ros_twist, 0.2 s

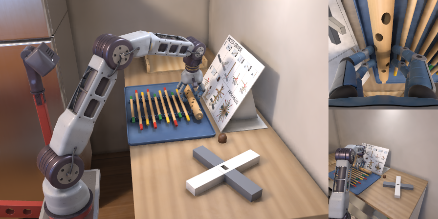R 840 384 39, 0 22 -97, -100 0 0, 40, tips 18 -28 147, 18 28 146, -18 28 146, -18 -28 147. Camera 568 -958 722, 10 87 -48, 99 -13 -4

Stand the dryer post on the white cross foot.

twist: {linear: {x: 0.006, y: -0.001, z: -0.005}, angular: {x: 0.00, y: 0.00, z: 0.00}}
gripper: {position: 0.033}
thumb: {thumb_x: 0.000, thumb_y: 0.021, thumb_z: 0.002}
index: {index_x: 0.000, index_y: -0.028, index_z: -0.001}
middle: {middle_x: 0.000, middle_y: -0.027, middle_z: 0.000}
ring: {ring_x: 0.000, ring_y: 0.026, ring_z: 0.000}
